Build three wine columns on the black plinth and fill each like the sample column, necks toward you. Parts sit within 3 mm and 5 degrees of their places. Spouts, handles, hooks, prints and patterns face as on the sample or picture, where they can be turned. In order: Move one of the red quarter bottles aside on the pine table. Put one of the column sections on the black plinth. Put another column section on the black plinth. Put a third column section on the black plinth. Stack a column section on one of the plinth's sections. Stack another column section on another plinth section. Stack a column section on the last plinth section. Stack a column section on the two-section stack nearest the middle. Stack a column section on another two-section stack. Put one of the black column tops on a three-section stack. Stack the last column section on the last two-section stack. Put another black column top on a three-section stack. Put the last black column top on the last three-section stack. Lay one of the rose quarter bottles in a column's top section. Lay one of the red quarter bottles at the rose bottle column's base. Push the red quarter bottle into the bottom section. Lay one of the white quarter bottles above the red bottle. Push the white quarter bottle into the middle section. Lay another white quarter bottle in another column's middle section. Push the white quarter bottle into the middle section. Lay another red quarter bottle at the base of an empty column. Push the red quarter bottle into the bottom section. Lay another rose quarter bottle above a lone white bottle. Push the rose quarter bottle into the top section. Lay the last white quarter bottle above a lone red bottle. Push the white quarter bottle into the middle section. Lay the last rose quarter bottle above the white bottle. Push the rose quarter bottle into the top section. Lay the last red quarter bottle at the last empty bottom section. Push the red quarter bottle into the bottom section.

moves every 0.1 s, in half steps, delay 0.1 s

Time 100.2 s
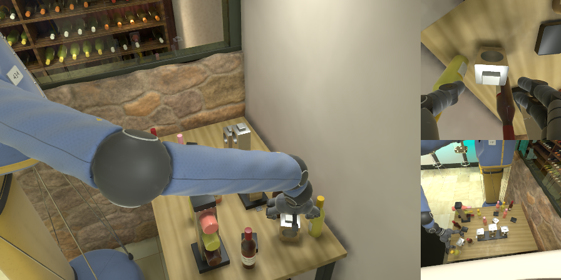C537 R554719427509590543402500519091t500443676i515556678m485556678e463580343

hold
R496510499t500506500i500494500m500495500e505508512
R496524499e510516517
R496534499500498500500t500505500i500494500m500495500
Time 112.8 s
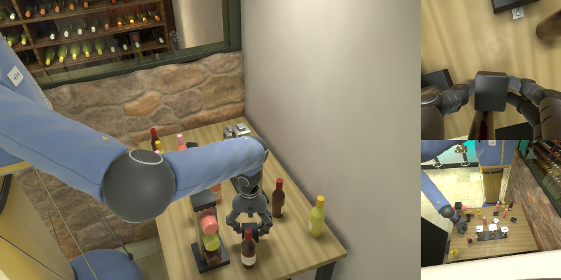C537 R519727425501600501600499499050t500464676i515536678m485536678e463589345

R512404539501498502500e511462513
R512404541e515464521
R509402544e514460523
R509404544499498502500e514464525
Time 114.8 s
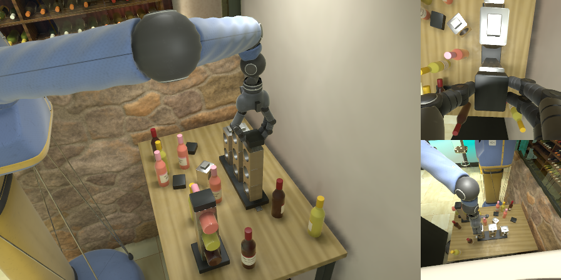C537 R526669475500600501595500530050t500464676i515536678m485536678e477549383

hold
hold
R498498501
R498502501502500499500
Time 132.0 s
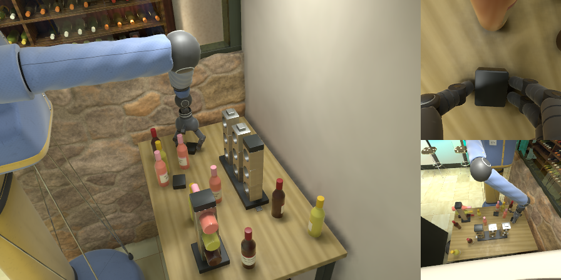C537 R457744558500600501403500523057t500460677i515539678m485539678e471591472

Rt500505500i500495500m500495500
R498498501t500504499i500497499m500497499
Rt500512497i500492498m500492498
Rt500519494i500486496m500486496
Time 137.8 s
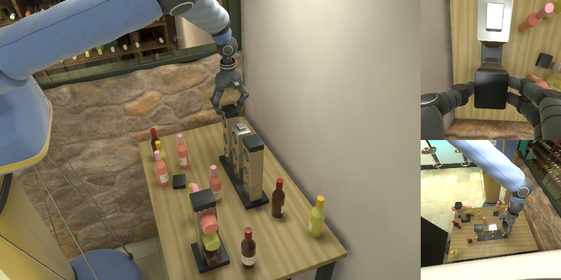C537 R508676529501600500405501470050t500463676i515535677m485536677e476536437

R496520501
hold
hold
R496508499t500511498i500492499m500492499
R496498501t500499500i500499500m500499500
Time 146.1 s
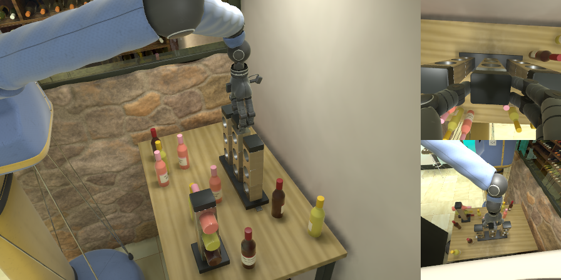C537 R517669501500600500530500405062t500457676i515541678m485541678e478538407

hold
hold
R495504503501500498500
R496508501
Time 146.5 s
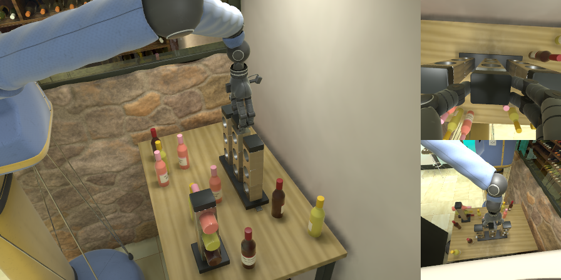C537 R517669501501600501530500405062t500457676i515541678m485541678e478539407

R496508501501502498500
R496506501
R496506501
R496506501
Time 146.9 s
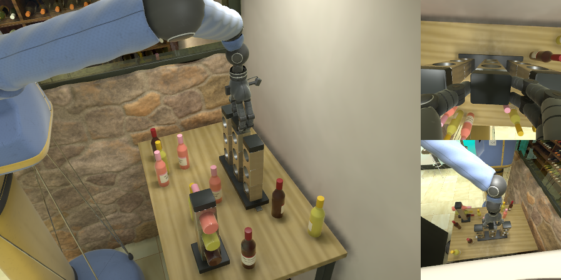C537 R516671501502600501529500404062t500457676i515541678m485541678e479540407

R498506501
R498506501
R498510501
R498512501
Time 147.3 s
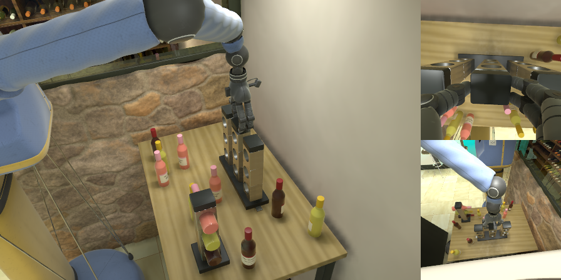C537 R516673501502600501529500404062t500457676i515541678m485541678e479541407

R496512501
R496514501
R496516501
R496516501
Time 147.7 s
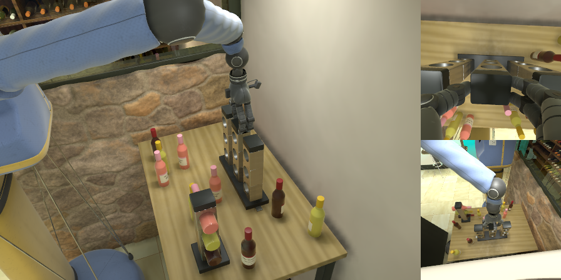C537 R517674501502600501529500404062t500457676i515541678m485541678e479542407

R496516501
R494518500
R494520500
R494522500
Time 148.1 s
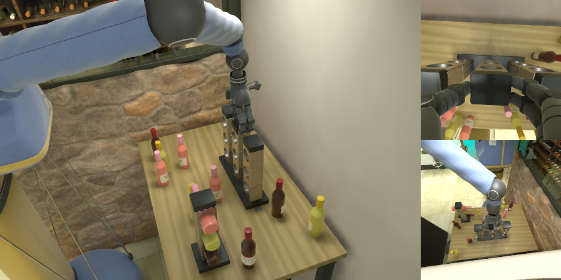C537 R517675501503600501529500404062t500457676i515541678m485541677e479543408

hold
R494522498
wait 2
R494510500t500514498i500489499m500489499
R494500500t500503500i500497500m500497500
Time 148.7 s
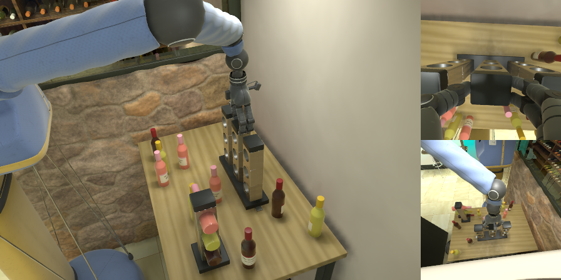C537 R517676501503600501529500404062t500457676i515541678m485541677e479543408

R493498502t500499500i500501500m500501500
Rt500498500i500502500m500502500
Rt500497500i500503500m500503500
Rt500495500i500505500m500505500
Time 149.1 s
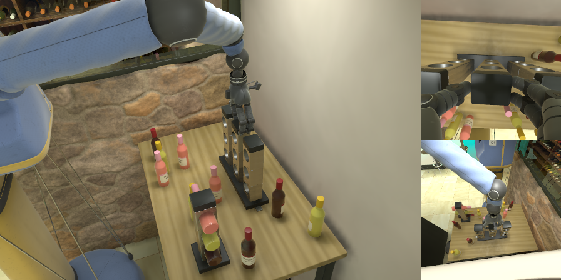C537 R516675502502600501529500404067t500455676i515544678m485544677e479543408

R496498501t500493500i500508500m500508500
Ri500506500m500506500
R498490501
R498472501m500501501
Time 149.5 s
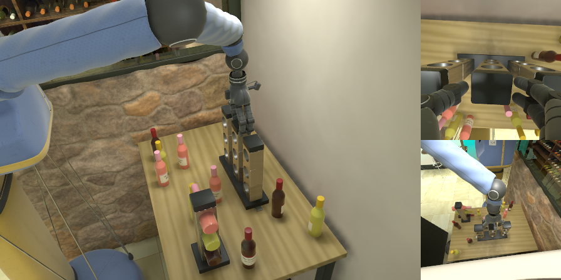C537 R516675502502600501529500404080t500448676i515551678m485551677e479542407

R497456503
R492452512
R488456528e495476526
R483468547
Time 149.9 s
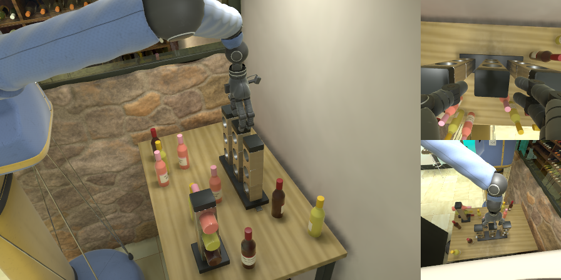C537 R516667503502600501529501404081t500448676i515551678m485552678e478537409

R479476561
R480480557
R485482539
R490488520
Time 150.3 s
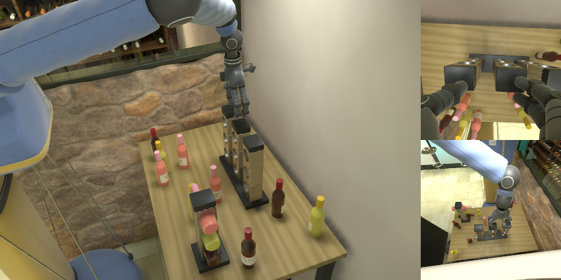C537 R512662514502600501529500404081t500448676i515551678m485552678e477535417

R495494505
R496496499500500500500
hold
B499499500
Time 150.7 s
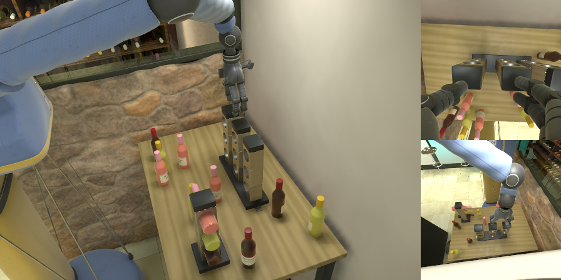C537 R512661515502600501529500404081t500448676i515551678m485552678e477534418

B495495500
B488487500
B480478500
B473471500
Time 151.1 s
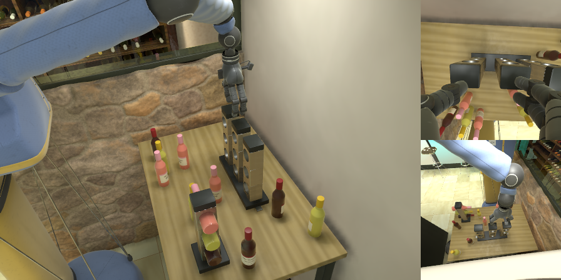C537 R510662512502600500529500404081t500448676i515551678m485552678e474534410

B468465499
B463459499
B459456499
B456453499
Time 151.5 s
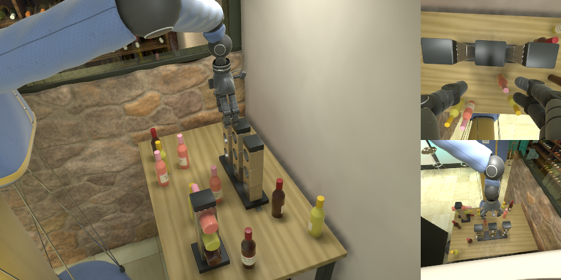C537 R500661490502600501529500404081t500448676i515551678m485552678e465534389

B455452499
B457453499
B458455499
B462459499
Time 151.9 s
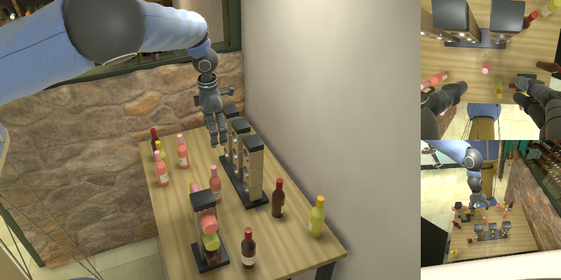C537 R488661464502600501529500404081t500448676i515551678m485552678e453535364

R498500506 B466463499
B472469500
B479477500
B486485499
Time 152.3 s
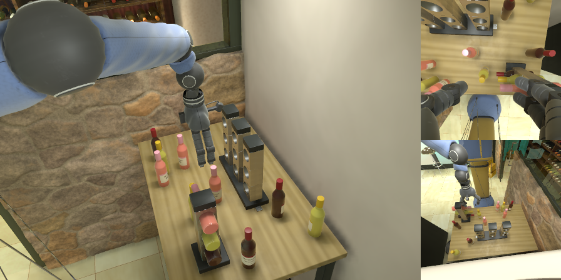C537 R480661445502600501529500404081t500448676i515551678m485552678e445535348

B493493499
hold
hold
hold
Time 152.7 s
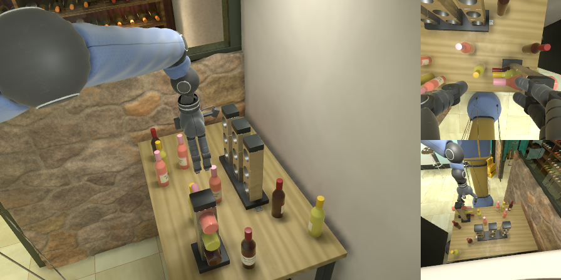C537 R479662442502600501529500404081t500448676i515551678m485552678e444535345

hold
hold
hold
hold
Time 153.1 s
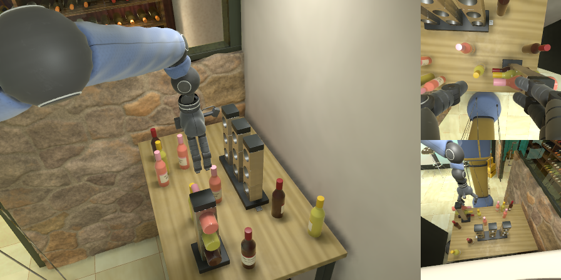C537 R479661441502600501529500404081t500448676i515551678m485552678e444534344

hold
hold
R499478510t500503501i500497500m500498500
R504462522500498500500t500511501i500489500m500489500
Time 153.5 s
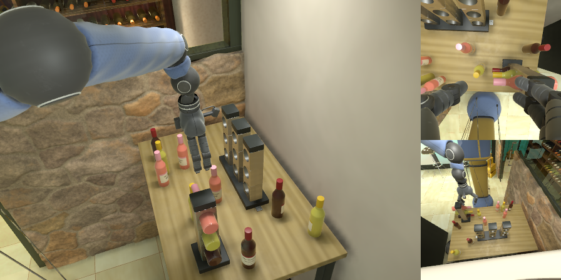C537 R479661442502600501529500404081t500448676i515551678m485552678e444534345

R511464544501496498500t500512500i500488500m500488500
R514482564501496498500t500512500i500488500m500488500
R517510575500496500500t500512500i500488500m500488500
R519538576498494499500t500507500i500493500m500493500
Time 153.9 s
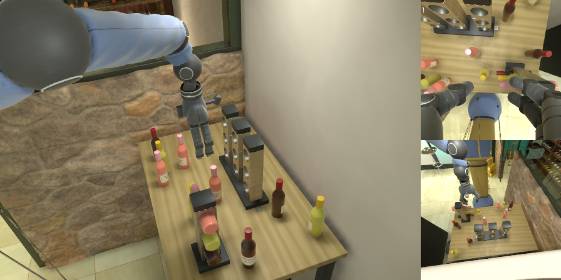C537 R482655453502600501531501405055t500461677i515538678m485539678e443534357

R517566569498494499500t500506499i500495499m500495499
R512580561501494498500t500504500i500497500m500496500
R511590553502494499500t500505499i500496499m500496499
R508596546502494501500t500512497i500491498m500490498
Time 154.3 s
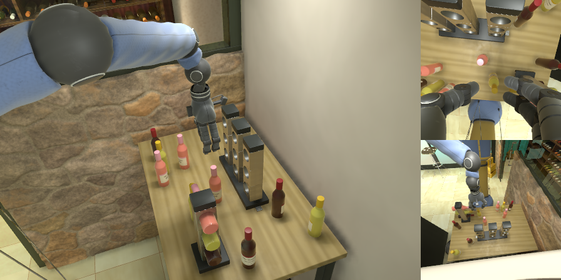C537 R486671467501600500536500407039t500469676i515531678m485532678e443546374

R506598539500494500500t500502500i500499500m500498500
R504596532500494500500t500496501i500500501
R501580519501494498500t500494502
R498558508501496498500
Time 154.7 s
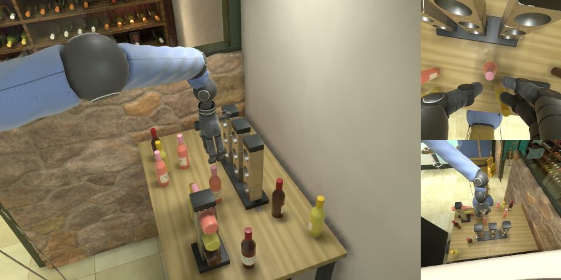C537 R488693475499600500540500408034t500472676i515528678m485528678e443561385

R498526501
R496508499
hold
hold
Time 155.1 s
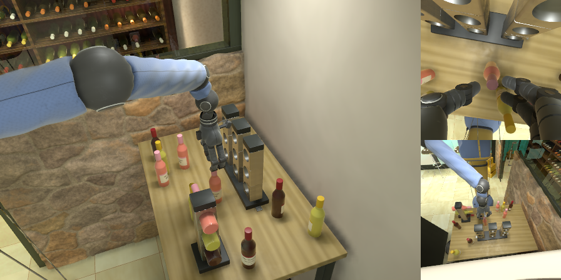C537 R488698475500600500541500409036t500470677i515528678m485528678e443564386

R497512503t500505500i500496500m500496500
R497526503i500495500m500495500
R498536501502500501500t500506500i500495500
R498540501t500505500i500495500m500495500
